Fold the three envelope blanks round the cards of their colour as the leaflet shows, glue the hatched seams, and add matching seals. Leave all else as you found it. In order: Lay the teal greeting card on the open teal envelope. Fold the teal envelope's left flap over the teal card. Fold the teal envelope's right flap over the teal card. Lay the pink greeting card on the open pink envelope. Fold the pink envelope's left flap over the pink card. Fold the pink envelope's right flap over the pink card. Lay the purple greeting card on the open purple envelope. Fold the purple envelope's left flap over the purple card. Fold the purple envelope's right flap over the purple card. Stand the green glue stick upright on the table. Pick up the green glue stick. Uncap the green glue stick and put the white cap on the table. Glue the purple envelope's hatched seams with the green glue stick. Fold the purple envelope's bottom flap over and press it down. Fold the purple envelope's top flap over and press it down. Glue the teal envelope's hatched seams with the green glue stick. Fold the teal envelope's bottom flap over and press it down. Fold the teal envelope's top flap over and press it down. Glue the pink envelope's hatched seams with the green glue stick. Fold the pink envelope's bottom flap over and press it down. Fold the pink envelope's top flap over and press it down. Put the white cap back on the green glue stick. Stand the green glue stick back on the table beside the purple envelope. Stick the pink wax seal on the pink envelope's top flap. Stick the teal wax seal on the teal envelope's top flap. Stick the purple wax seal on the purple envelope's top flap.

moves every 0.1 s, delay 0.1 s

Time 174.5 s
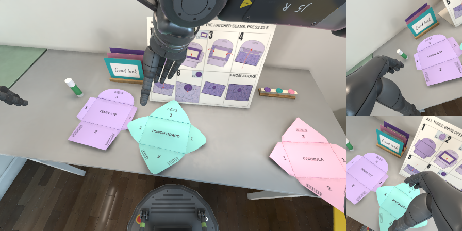C558 R485564308462586465504539592096t515488623i521606624m504606625r487607622l472604602e581522300 L406571289501600499500499400096t515512623i521394624m504394625r487393622l472396602e368580227 E500549

R481485472469514525500e516508497
R481477474465517526500e516510497
R482469479460519526500e518510496
R484461486456521526500e518509495
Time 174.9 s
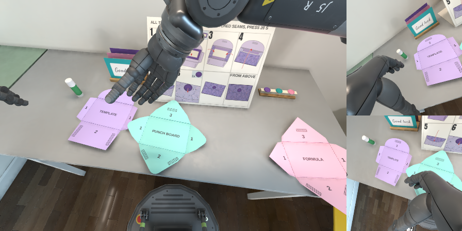C558 R474555296427543447500578563096t515488623i521606624m504606625r487607622l472604602e587526299 L406572289501600499500499400096t515512623i521394624m504394625r487393622l472396602e368580227 E500549

R489455496453523525500e518512495
R494451507449525525500e518512494
R500449519447526525500e518512493
R507452532444527524500e520513492
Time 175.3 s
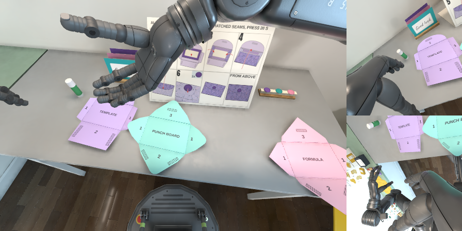C558 R469533297407478471477597500096t515488623i521606624m504606625r487607622l472604602e594530297 L406572289501600500500500400096t515512623i521394624m504394625r487393622l472396602e368580227 E500549

R515458543442527524500e520512491
R524466552440527524500e519511490
R532477558439527524500
R539489560440526525500
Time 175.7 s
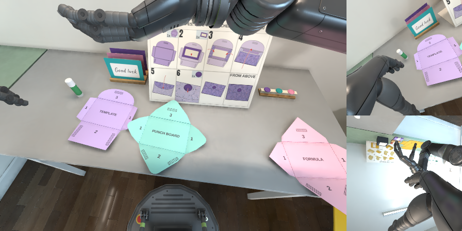C558 R476516319423452542436556446096t515488623i521606624m504606625r487607622l472604602e603534293 L406572289501600500500500400096t515512623i521394624m504394625r487393622l472396602e368580227 E500549

R544503557442526525500
R548514553443526524500
R551523546445526524500
R552532536448526524500
